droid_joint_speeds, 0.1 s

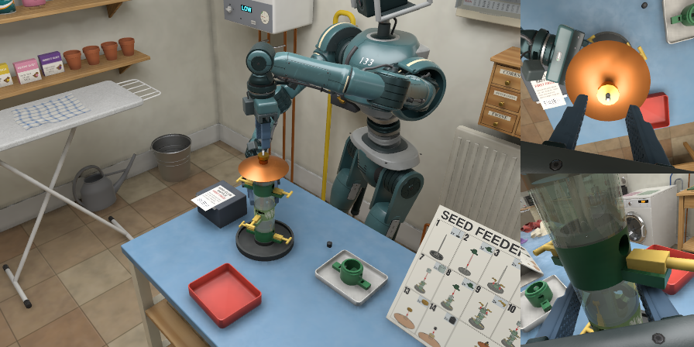R joints 62 -7 -77 53 -51 18 -73, 547 270 1047, 26 95 -18, 97 -26 0, 57. L joints 116 37 -101 67 -73 103 -156, 546 267 1233, -1 0 -100, 12 99 0, 44. Torso joints 485. Base. Camera 911 1218 1788, -29 -79 -54, -93 36 -2

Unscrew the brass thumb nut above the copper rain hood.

[-0.01, 0.00, 0.00, -0.01, 0.00, 0.00, -0.01, 0.56, -0.18, 0.11, 0.07, 0.23, -0.20, -0.12, -0.09, 0.60, 0.003, 0.000, 0.000, 0.00]
